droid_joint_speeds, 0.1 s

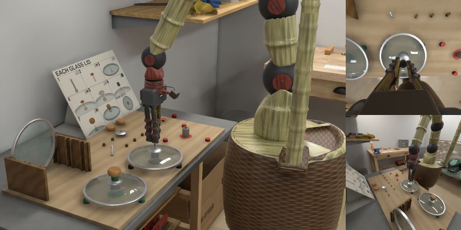R joints -1 9 26 118 1 26 10, 452 7 117, 0 0 -100, -17 -99 0, 19. Torso joints 257. Base. Camera -52 1391 772, 28 -89 -37, -95 -30 1

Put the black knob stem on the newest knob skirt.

[0.00, 0.02, 0.02, -0.01, 0.00, -0.03, 0.00, 0.91, 0.000, 0.000, 0.000, 0.00]
